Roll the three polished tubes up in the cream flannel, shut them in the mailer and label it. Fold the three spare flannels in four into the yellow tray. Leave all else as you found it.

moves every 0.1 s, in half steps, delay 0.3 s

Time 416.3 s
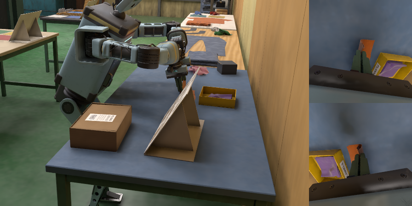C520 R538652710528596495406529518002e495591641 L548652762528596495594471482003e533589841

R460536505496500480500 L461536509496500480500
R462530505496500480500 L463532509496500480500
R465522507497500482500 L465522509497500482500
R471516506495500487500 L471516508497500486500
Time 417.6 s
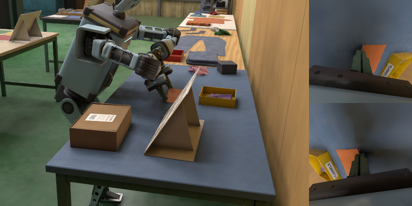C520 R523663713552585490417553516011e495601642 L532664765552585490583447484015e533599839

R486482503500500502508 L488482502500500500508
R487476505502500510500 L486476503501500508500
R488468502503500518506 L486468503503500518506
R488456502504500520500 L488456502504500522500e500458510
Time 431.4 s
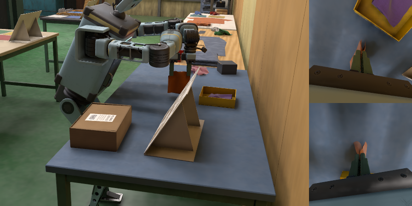C520 R529635735501600498488502599003e508591663 L554635738501600498512498401004e536580814

R513492483496476501500 L507494505498476500500
R513492483496476499500 L507494507498476498500e500492508
R513494483498476498500 L505494507498476498500e498490513
R515494483498476498500 L505494505498476500500e499494506
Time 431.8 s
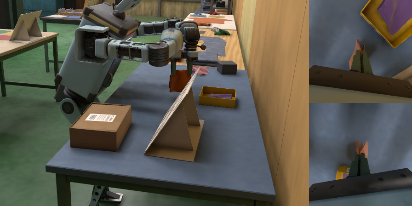C520 R531632732502600497470504595003e507590661 L555633739502600497530496405004e536579816

R515494485498476498500 L507494505498476500500
R515496485498476500500 L509496504498476498500
R516496487496476501500 L507496503498476498500
R516496487495476497500 L506494501497476496500
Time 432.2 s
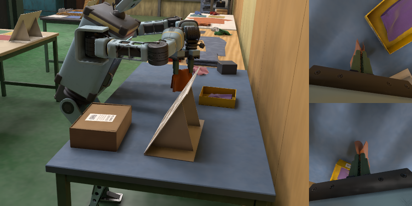C520 R535631728504600495453506588003e506589659 L557632740503600495547494412004e536578817

R518496488497476494500 L508494500497476496500
R518496488497476496500 L508496500495478497500
R520496488497476496500 L508498500495476495500
R520496488497476494500e497488494 L507496503497476494500
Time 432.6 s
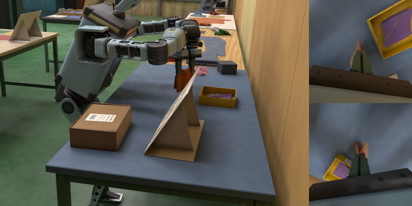C520 R538630725506600494438509578003e506588658 L558630741506600494562492422004e536577818

R521494490495476495500 L507496503497476494500e499490504
R522494490495478495500 L509496502497476496500
R524496489497476494500 L509498502497476496500
R526496487497476494500 L510496500497476494500
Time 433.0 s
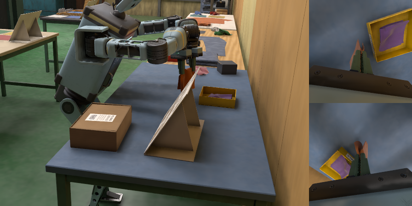C520 R543629723511599493425513565003e505586657 L560630741511599492575486435004e536576820

R524496489497476496500 L508498500497478494500
R524496489497476496500 L508498500497478494500
R526498489497476494500 L508498500497476494500
R527498491497476494500 L508498500497476496500e498492500
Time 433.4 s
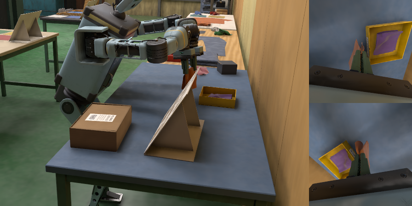C520 R548628720516598493415517550003e505585656 L562629741516598492585482450004e536575820

R527498491495476495500 L508498500497476496500e498488498
R529498491495476495500 L510498500497476494500
R527500493497478494500 L508500499497478494500
R517498495 L506498499497486496500
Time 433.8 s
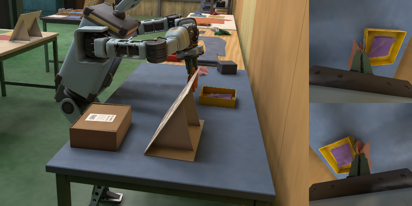C520 R554628718521598494408522533003e504585655 L564628742521598493592478467004e535573820

R504500497500496500500
hold
hold
R500500500
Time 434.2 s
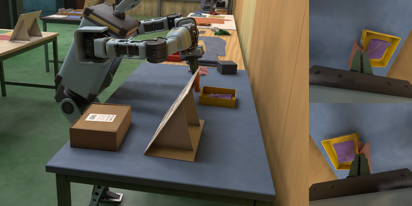C520 R558628717524597495406524524003e504585655 L565628741524597494594475477004e535573819

hold
hold
hold
hold
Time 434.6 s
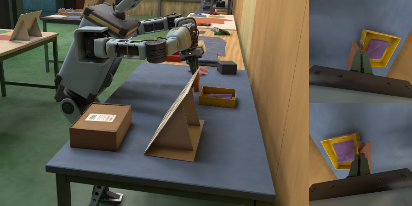C520 R558628717524597495406524523003e504585655 L565628741524597494594475477004e535573820

hold
hold
hold
hold
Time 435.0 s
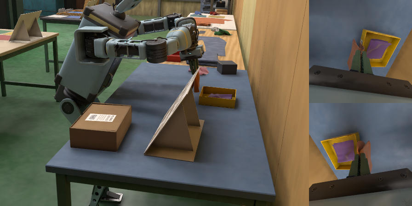C520 R558627717523597495406524523003e504585655 L565628741524597494594475477004e535573820

hold
hold
hold
hold
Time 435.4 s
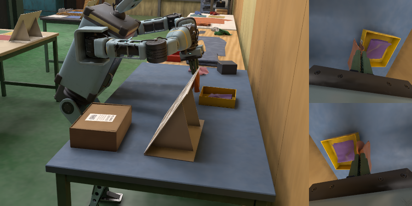C520 R558627717524597495406524523003e504585655 L565628741524597494594475477004e535573820

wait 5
R523496494496500491500 L523496494498500490500
R547490489494500481500e501486504 L547490489494500481500
R557488487494498477500 L557488487494500479500
R557488487494498477500 L556490485494500477500
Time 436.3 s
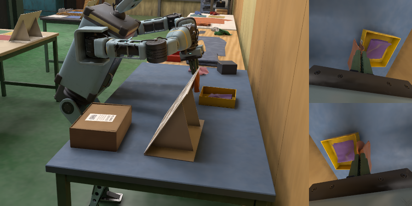C520 R560627717526596494406527523003e504585655 L567628741527596494593472477004e535573819

R558492485494500477500 L558492483494500477500
R560490485495500474500 L558492483494500477500
R561492487495500474500 L560492485494500477500e500502490
R560494485494500477500 L562494484493498475500e500502488
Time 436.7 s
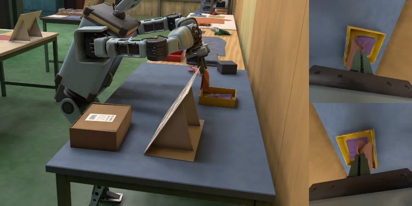C520 R573625714542590489412543521003e505583656 L580626738542590490587456478004e536573817

R562494484494498477500 L562494484493500475500e501504484
R563496486496498476500 L562496482494500477500
R568496485496500476500 L568496481494500477500
R574498482494500477500 L574498480494500477500
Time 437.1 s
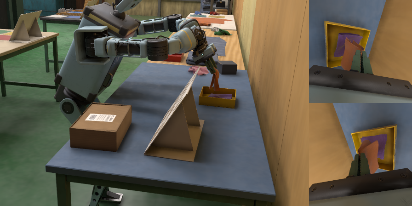C520 R586623710558581486422559519003e506584658 L593624735558580486578440481004e536574814

R580498481493500475500e510508522 L581498479494500477500
R584498480495500474500e514510530 L583500478494500477500
R582498481496500476500e510514531 L581500479493500475500
R574500482495498474500 L576500480493500475500
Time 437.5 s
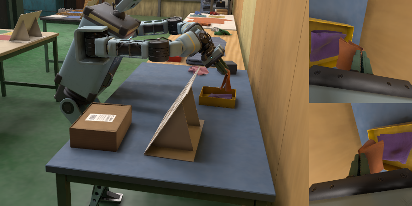C520 R603623706571569483433573516003e508586662 L610624731571569483567427484004e536579808

R561506487493498475500 L560506485493500475500
R545508492494500477500 L546508487494500477500
R529524494497500484500 L531524492495500485500
R520540496 L519542494
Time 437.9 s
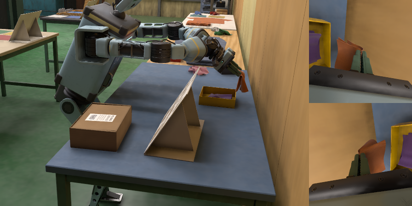C520 R619624702582554481447584512003e510590669 L626624727582554480552416487004e535585799

R513552495500500498500 L511552496500500498500
R506552499500500498500 L506550497500500498500e493526485
R489540504500500502500 L491538504500500502500e501510504
R473522507501500506500 L473524507501500506500
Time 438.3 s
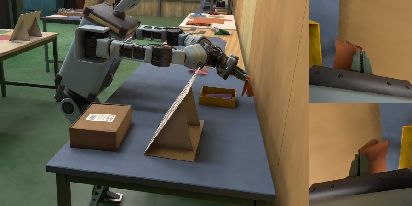C520 R624631701585548480453588511003e511596673 L631632725585548479546412488004e533593793

R459514510501500508500 L459516512501500508500
R451518511504500509500e492494467 L450518514502500510500
R447522512505500513500 L448520516505500513500
R447526512503500516500 L448526514505500517500
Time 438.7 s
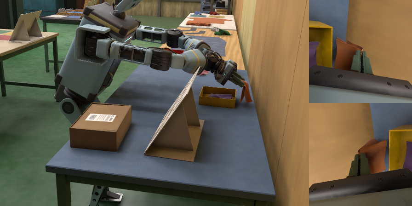C520 R619638703584551480450586511003e510599670 L626639727584551479549414488004e534593797

R447532512503500518500 L448530514505500517500
R449534512505500517500 L450534514505500517500e504494520
R455532510505500517500 L453532511503500518500e503492516
R459528510503500516500 L459528510503500518500
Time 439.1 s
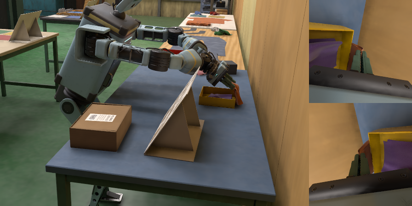C520 R607644705577561482441580514003e508599664 L614644730578560481558420485004e536592805

R465526509503502516500 L465528509505500517500
R471524508503502516500 L471524508505500515500
R483516505502500510500 L483516505
R494506501
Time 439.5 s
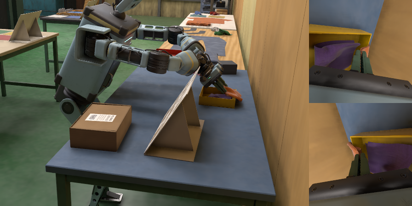C520 R598650708569570483432571517003e507600661 L605651732569570483568429483004e537591808

hold
L500500500
hold
hold
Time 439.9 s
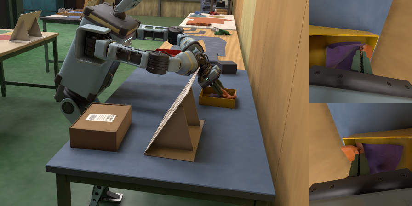C520 R596652708566573484429568517003e506601661 L603653732567573484571432482004e537592809

R490506502501500504500 L490506502501500506500
R479512506501500508500 L481512506501500508500
R473516507502500510500 L475514507501500508500
R471518508502500510500e497498494 L469518508504500509500
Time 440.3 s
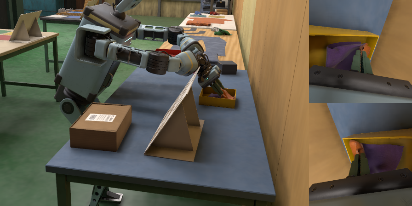C520 R595653708566574484428567517003e506601661 L602653732565574484572433482004e537592809

R467522508505500513500 L465522509505500513500
R465522509505500515500 L465524509505500517500
R471522508503500518500 L471522508503500518500
R482516503503500514500 L480516504503500514500
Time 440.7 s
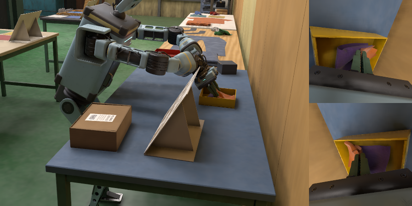C520 R588656710560579486423561519003e506601660 L595657734560579486577439481004e537592811

R492510501501500508500 L490510502501500508500
hold
hold
hold
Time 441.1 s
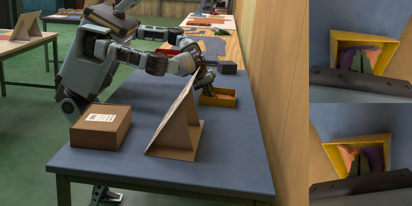C520 R584660711552585488418553520003e505602660 L591661735552585487582447480004e537594811

hold
R502498500500500500512 L504498499500500500511
R504496499500500500514 L506496499500500500514
R502492500 L502492500
R496488501 L496488501
R488484502 L489484504
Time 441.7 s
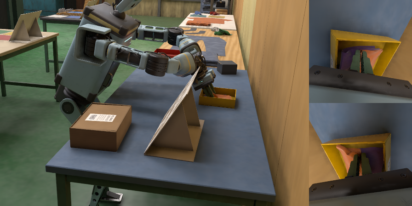C520 R584660711552585488418553520017e506602660 L591661735551585487582447480018e537593811

R484482503500500500505 L485482505500500500504
R482480503500500502500 L483480505
R483478505 L480478504502500502500
R481474506500500502500 L481474506e500478510
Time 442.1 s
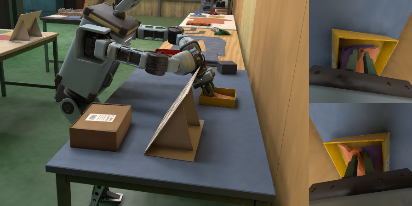C520 R582657711552585488418553520022e505601658 L589657736551585487582447480022e537592813

R480470504501500504507 L481470506501500504507e500474510
R484466501501500508500 L485466507502500510500e500474508
R486464499505500513505 L489464506503500514505
R489462494505502515500 L492460510505500515500
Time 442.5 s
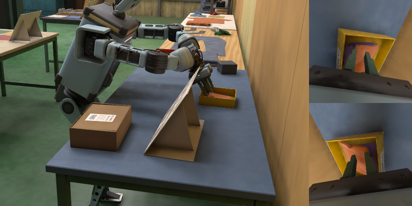C520 R578651712550586488417551520029e505598657 L585652737550586488583448480029e537587815

R492460491503502514500 L494460511505500513500
R495474495502500510500 L497474507501500508500
L501492504501500504500
R500500500
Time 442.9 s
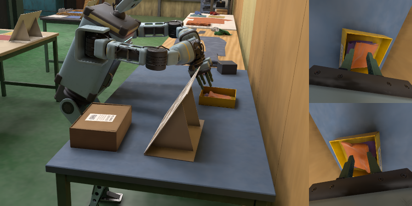C520 R575642711541591490412542522034e505593656 L583643739541591490588458479034e537582816

hold
L498500502
R492496501500498502500 L497492525498494502500
R486490501501498504500e497488494 L495484550499490506500
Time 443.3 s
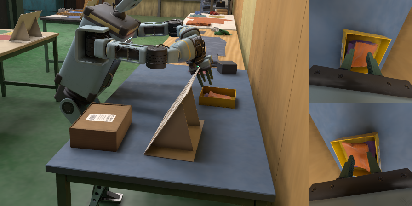C520 R575641711539591491411540522034e505593656 L583642739539591490589460478034e537582816

R484488501501500506500 L495482562499488506500
R484490501501498506503 L495484562497488507503
R482492499501498506500 L495486562498488509500
R484488499501498506500 L495484562500488508500e491486549
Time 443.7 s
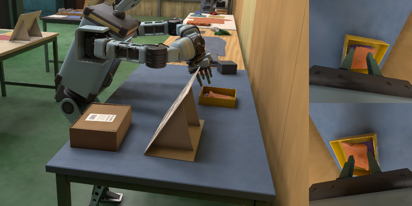C520 R573639711537592492410538521034e504591655 L582639748537593492591462484034e536580824

R484490501501498506500 L493486560500488508500e489488549
R484490501501500506500 L493488562500486508500e487492549
R484490501501500506500 L496490564498486509500e485492550
R484492501501498506500 L496490564497488507500e483498552
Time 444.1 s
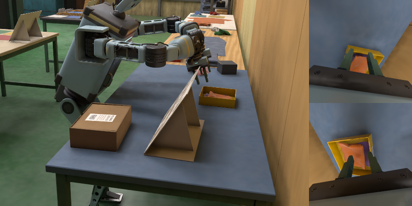C520 R569637711533594493408534520037e504590654 L581636762532594494594467494037e534578836

R482494501501498506500 L496492564499488506500e481500552
R484492501501498504503 L496492564500488508503
R484492501501498506500 L496492564500488508500
R482494499501498506500 L496496564498488509500
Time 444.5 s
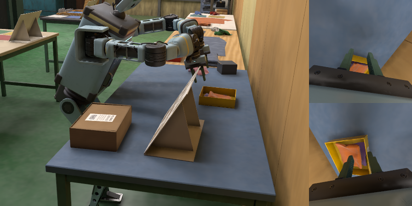C520 R565635712529596494407530520037e503589653 L579634776528596495596473504037e530577848

R484494499501498506500 L498496565497488507500
R484496501501500506500 L498498565499488506500
R484496503501500504500 L496500566500486508500e476496537
R484496501500500502503 L496502568500482508500
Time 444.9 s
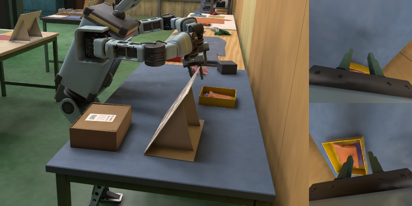C520 R561634712525597496405526518040e502588651 L578632791522597496597478513040e525578858

R484498499500500502500 L498502567499482506500
R484500501501500504500 L498506567499482506503
R484496503 L498500567501482506500
R484496501500500502500 L499502569501484506500
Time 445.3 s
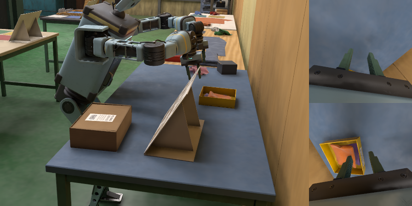C520 R558633712523597496405524518043e502588650 L578633806517598497595484525040e520579867

R486496499 L499504569499484506500
R486496501500500502503 L499506569499482506500
R484498501 L499506571499482506500
R484498501500500502500 L499506571499482506500
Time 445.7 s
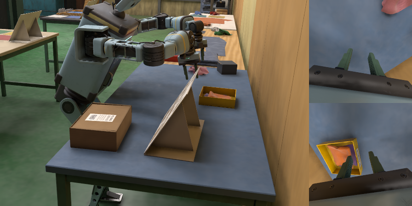C520 R554632712522598496404522518043e501587649 L577633821513599499592488538043e514580874

R484498501501500504500 L499508571501482506500e476500523
R484498501 L499508571501484506500e477502521
R484498501500500502500e497494496 L501508571499484506500e481504520
R486496501500500502500 L501510571499482506500
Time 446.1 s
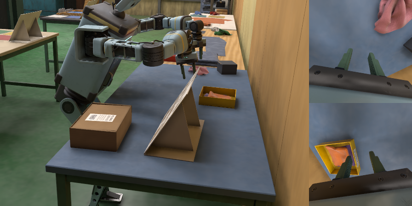C520 R551632712520598497404520519046e500588648 L577635837508600500586493550043e508582880

R486498501500500502503 L500512573499482506500
R484502501500500502504 L500516573501482506503
R484500501500500502500 L502514575501482504500
R486500501 L501514569499484504500
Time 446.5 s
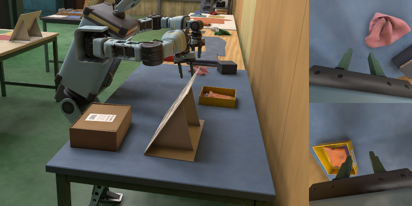C520 R547631712518598497404519519049e500587647 L576637853503600500579498561043e504583883

R492500501 L500510543499490504500
hold
L502500500
hold
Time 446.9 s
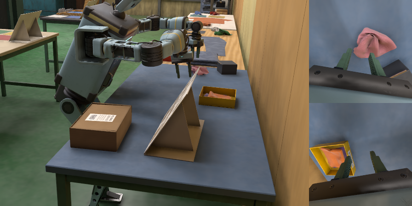C520 R545631713518598497403518519050e499587646 L576640867500600499572501570046e501585885

hold
hold
L505512485500490500497
L511524470500482500494
L514530465500478500500
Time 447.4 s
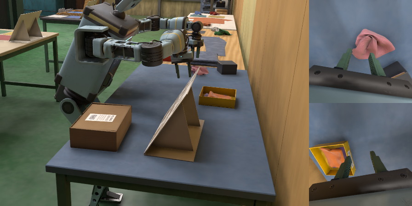C520 R545631713518598497403518519050e499587646 L576640867500600500572501570046e502585885

L514530467500476500497e521500484
L514530467500478500500
L514528465500478500500
L512530465500478500500
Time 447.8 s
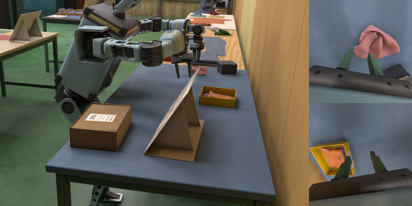C520 R545631713518598497403518519050e499587646 L579646860500600500560500580037e506586882

L513528469500478500500
L507518482500486500500
L501504494500496500497
L500500500
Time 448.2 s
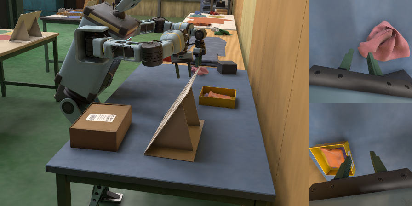C520 R545631713518598497403518519050e499587646 L582653853500600500545500589037e510587878

hold
L500500500
hold
hold
